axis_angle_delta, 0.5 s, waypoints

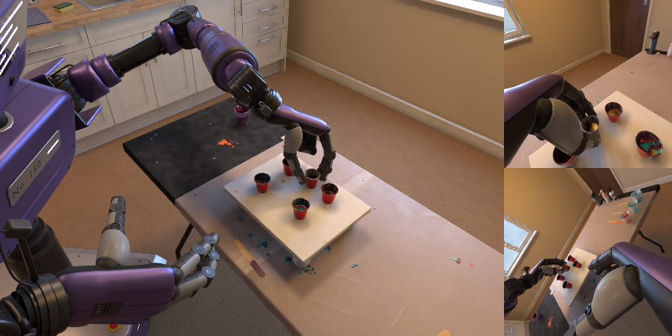R 649 -252 1058, -1 96 -26, 91 -10 -41, 168, tips 26 -19 216, 37 182 218, 7 183 219, -22 184 213, -49 181 180. L 970 129 870, 18 -36 -91, -90 -43 -1, 32, tips 26 -51 218, 42 -110 219, 11 -108 220, -17 -75 98, -39 -74 89. Camera 869 -696 1617, -7 75 -66, 100 9 -1

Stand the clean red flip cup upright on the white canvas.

right position: 0.0 0.0 0.0; rotation: 0.34 -0.94 0.02 0.1
left position: 0.0 0.0 0.0; gripper: 4.1; thumb: 0.0 0.5 0.0; index: 0.0 -0.5 0.0; middle: 0.0 -0.5 0.0; ring: 0.0 0.0 0.0; little: 0.1 0.0 0.1
